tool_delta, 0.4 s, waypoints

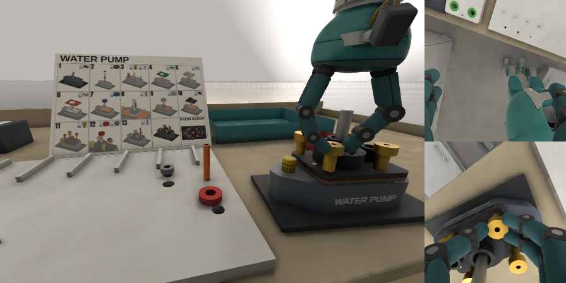R 165 75 227, 1 100 -1, -95 1 30, 15, tips 0 -16 144, 12 15 145, -12 17 146. L -355 -209 -18, 0 100 0, 88 0 48, 126, tips 0 75 145, 12 -74 147, -12 -74 147. Base. Head -29 18. Camera 189, 0 31 95, 100 0 0

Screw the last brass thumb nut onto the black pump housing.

R502500500500500609485t500514494i500489496m500487495 L500500500 B500500500 E501499
